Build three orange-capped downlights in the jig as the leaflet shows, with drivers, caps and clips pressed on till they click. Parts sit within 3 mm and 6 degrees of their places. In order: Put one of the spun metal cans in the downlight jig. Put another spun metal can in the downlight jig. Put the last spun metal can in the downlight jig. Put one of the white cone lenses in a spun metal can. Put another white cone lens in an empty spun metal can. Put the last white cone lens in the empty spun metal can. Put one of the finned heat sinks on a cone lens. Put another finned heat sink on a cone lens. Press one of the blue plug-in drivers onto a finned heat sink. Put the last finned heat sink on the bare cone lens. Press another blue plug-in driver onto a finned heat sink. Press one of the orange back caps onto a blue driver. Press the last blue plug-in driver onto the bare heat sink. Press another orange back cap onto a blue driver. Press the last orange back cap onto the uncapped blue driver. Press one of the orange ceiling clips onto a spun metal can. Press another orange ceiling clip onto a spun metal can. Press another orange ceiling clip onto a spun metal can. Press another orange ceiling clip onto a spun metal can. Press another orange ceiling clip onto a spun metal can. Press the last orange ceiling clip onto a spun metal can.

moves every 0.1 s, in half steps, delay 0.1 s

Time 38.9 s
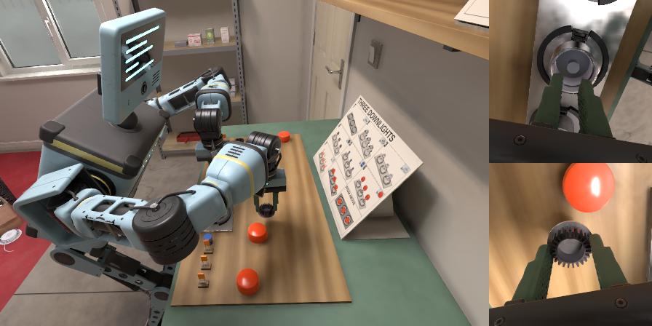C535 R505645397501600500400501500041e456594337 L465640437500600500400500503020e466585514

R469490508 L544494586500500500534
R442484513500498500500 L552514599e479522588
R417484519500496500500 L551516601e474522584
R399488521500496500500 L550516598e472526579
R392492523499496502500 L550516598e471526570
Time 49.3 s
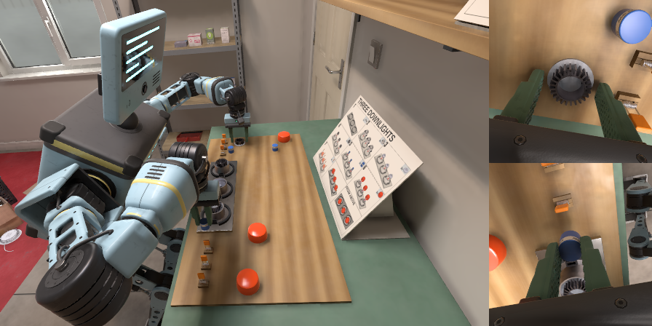C535 R461639382500600500400500503022e433592310 L482657519500600500400500503049e428605574

L500500500500500500460
L502500501500500500490
L500500500500500500490
L500500500500500500490
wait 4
L498484493
L496466482
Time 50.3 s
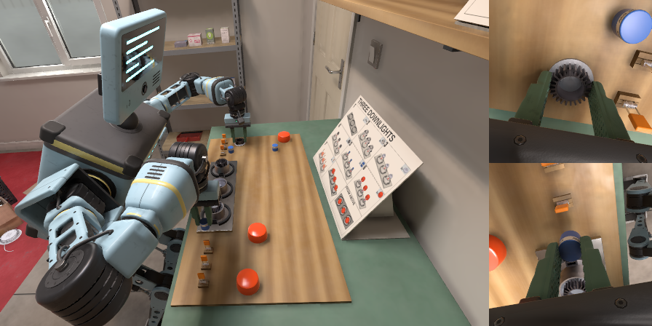C535 R461639382500600500400500503022e433592310 L482657519500600500400500502041e428605574

L492446457
L488436432
L483446411
L481460400e555462452
L479468393e558460444
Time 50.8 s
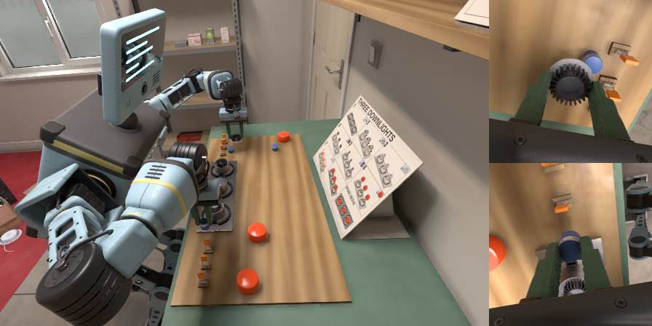C535 R461639382500600500400500503022e433592310 L479643503500600501400500503041e436599568

L480474391498500499500e559464436
L480480391e556466431
L480484391
L477490392
L478496390
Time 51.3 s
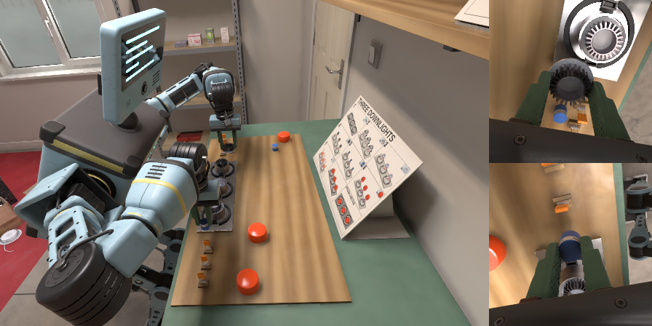C535 R461639382500600500400500503022e433592310 L472637473500600500400500503041e452589550

L478500390e542474405
L480504391500498500500
L481514393
L480524402
L484526431
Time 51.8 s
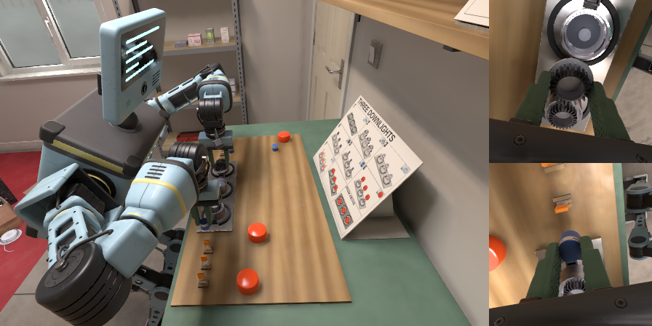C535 R461639382500600500400500503022e433592310 L466639443499600501400499502041e463584523

L493524461
L498514482498500499500
L499504496
hold
hold
L500504500
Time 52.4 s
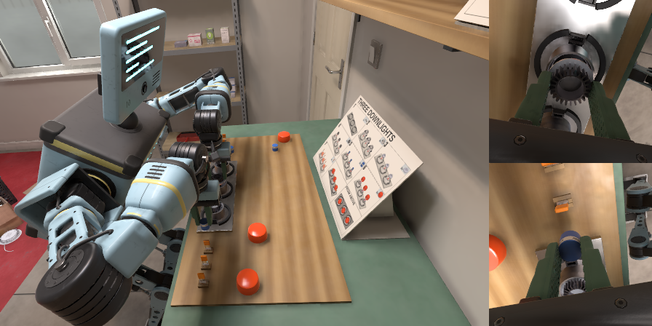C535 R461639382500600500400500503022e433592310 L464643435500600500400500501041e466585513

L500508500
L500514500
L500520500
L500520500
L500514500
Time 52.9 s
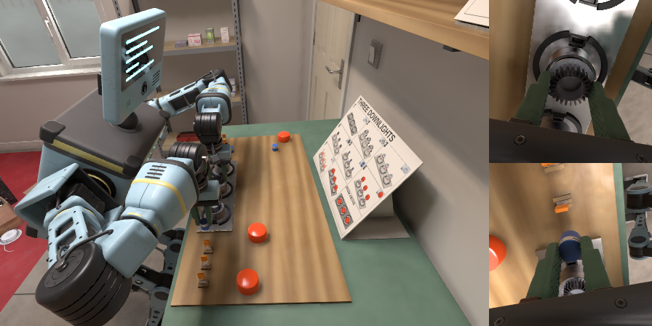C535 R461639382500600500400500503022e433592310 L464646435500600500400500502041e467587513

L500508500
hold
hold
L500502500500500500511
hold
hold
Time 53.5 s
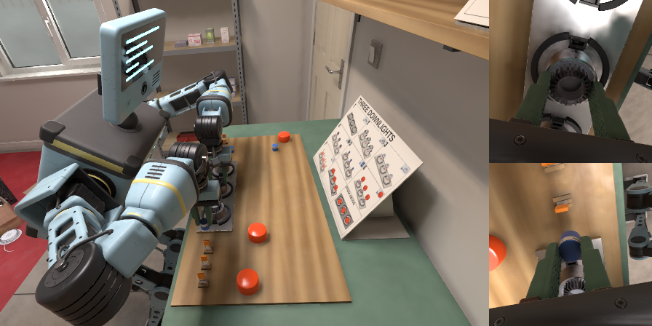C535 R461639382500600500400500503022e433592310 L464648435500600500400500502045e467588512

hold
L500490500e496486501
L500472500
R502498513 L503458516
R506492536 L505452544500504500500
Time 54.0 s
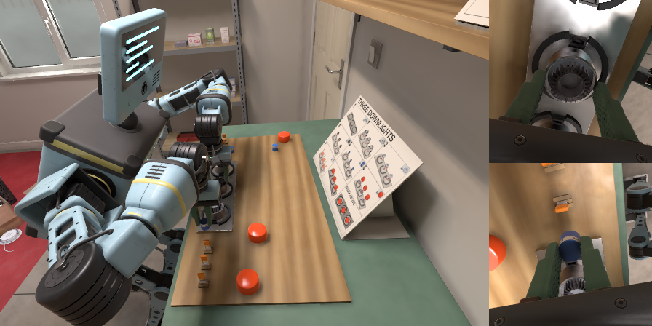C535 R461639382500600500400500503022e433592310 L464645435500600500400500502052e466586512

R511490565 L509464575500506500494
R514494592e565472574 L511486600500506500500
R515502595e563474580 L512504610500508500500
R511508576 L514510611500508500500
R507510547 L512508608502508501500
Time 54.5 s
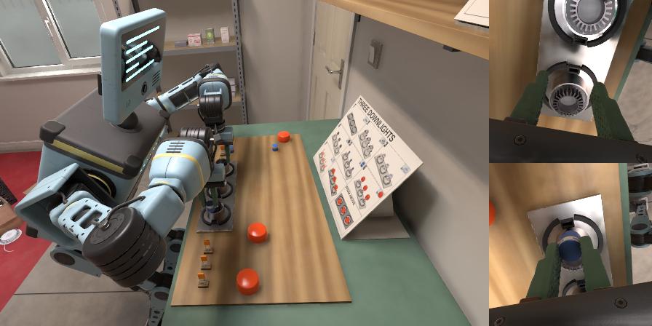C535 R463638398500600500400500503022e446587325 L467638453500600500400500506046e460586534

R504506518 L512508610502508501500e445524595
L512508610500508500500e438526590
L512508610500508500500e434528583
L512514608502508501500e433530576
L512524602502508501500e435532564
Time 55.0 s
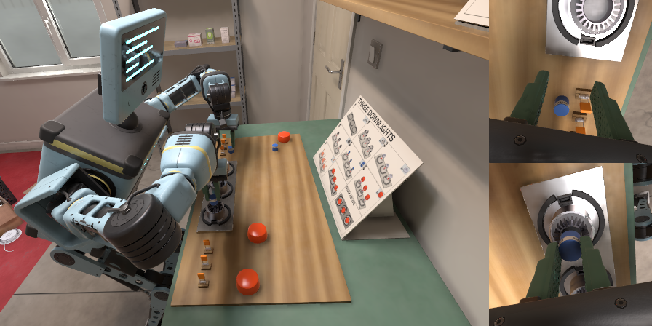C535 R465639406501600500400501503022e450587330 L471641486501600499401501515046e445593559

L507532575
L504538537500502500500
L502530507
R500500500 L501514498
hold
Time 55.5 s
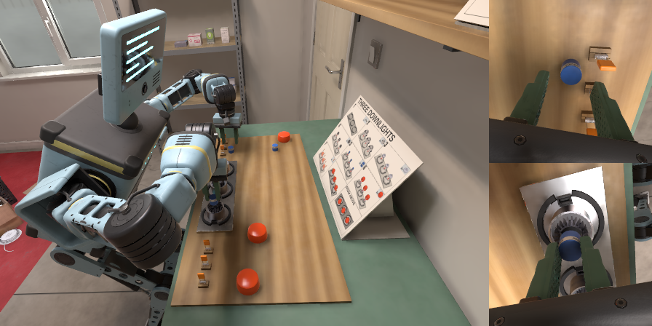C535 R465639406500600500400500503022e450587330 L473649503500600499402500519046e434601570

L500500500
hold
R500502500 L500506500
R498504499 L497518501
R498510499 L497526501
R500516500 L499526502
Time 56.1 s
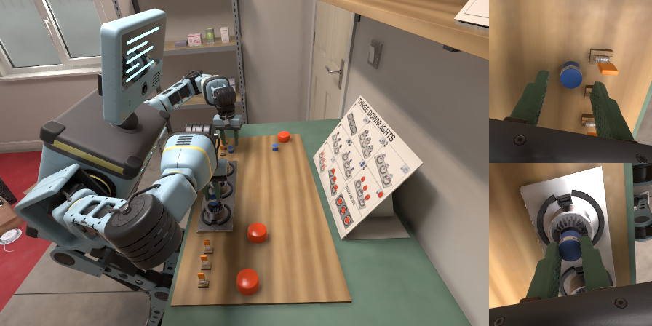C535 R465640406500600500400500503022e450587330 L473650503500600500402500519046e434601570

R500522500 L500520500
R500522500 L500510500
R500522500 L500504500500500500460
R500522500e502504501 L500500500500500500460
R500522500 L500500500500500500460
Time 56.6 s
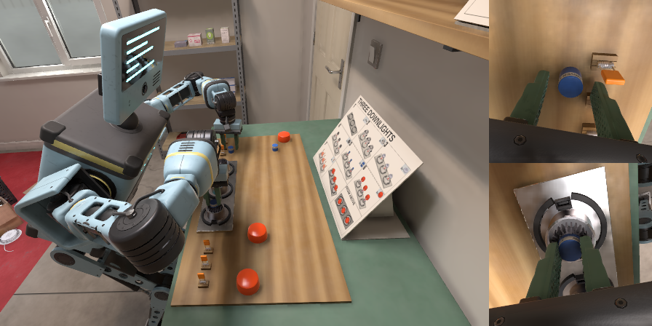C535 R464645406500600500400500503022e451590330 L473655503500600500402500518040e434603570

R500528500
R500532500
hold
R500526500
R500516500
R500506500
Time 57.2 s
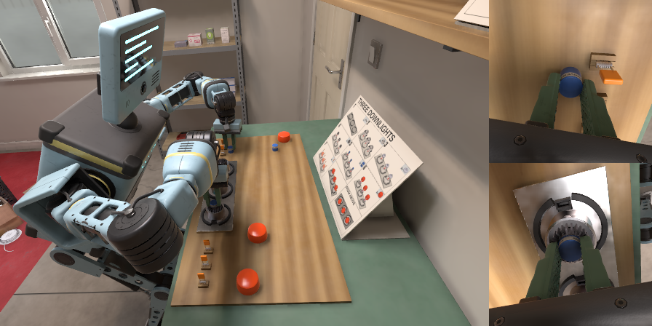C535 R464645406501600500400501503022e451589330 L472655503500600500402500518023e434603570

R499498502
R499494502
R500494500
hold
hold
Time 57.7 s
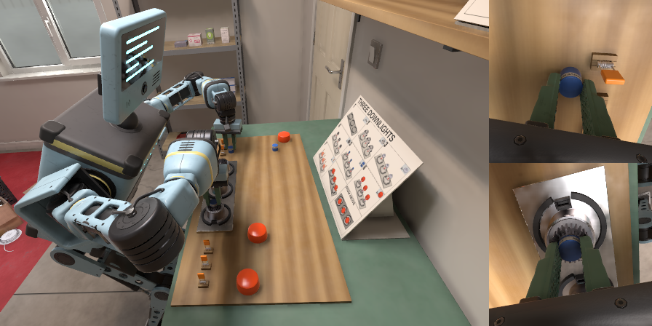C535 R464645406500600500400500503022e451589330 L473655503500600500402500518023e434603570

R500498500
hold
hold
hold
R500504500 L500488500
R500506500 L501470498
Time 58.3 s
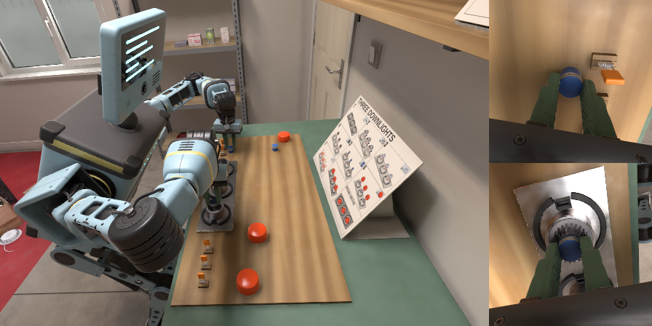C535 R464644406500600500400500503022e451589330 L472655503500600500402500518023e434603570

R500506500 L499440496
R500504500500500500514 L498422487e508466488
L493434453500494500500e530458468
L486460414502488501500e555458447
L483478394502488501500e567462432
